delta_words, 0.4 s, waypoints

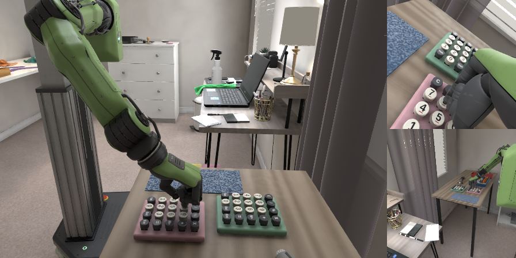R -18 389 515, 2 100 5, 100 -2 2, 0, tips 21 44 80, 18 46 124, 6 43 75, -10 40 67. Base. Camera 434, 0 37 93, 100 -1 0

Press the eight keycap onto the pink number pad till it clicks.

R right 3 up 6 near 9 tipaway 4 cw 1 tipleft 2t500501501i499502501m500500500r500500500 B500500500
